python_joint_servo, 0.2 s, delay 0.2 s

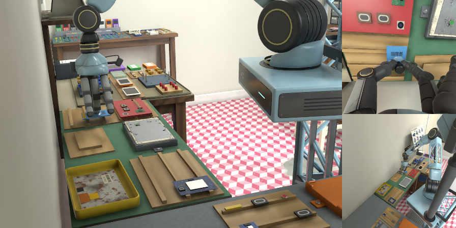R joints 54 44 44 113 -40 42 -91, 625 -185 57, -1 7 -100, -25 97 7, 6, tips 0 -16 173, 30 126 155, 0 13 177, -30 125 157. Torso joints 477. Base. Camera 428 1025 442, -4 -94 -33, -100 5 -4
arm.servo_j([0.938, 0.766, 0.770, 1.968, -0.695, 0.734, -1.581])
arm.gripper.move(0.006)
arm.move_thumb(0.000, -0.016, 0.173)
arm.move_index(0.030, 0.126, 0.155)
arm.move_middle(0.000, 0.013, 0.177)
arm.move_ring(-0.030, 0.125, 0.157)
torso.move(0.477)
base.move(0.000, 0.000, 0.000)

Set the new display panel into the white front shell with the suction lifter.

arm.servo_j([0.945, 0.743, 0.781, 1.993, -0.685, 0.731, -1.576])
arm.gripper.move(0.000)
arm.move_thumb(0.000, 0.016, 0.155)
arm.move_middle(0.000, -0.038, 0.139)
arm.move_ring(-0.030, 0.127, 0.156)
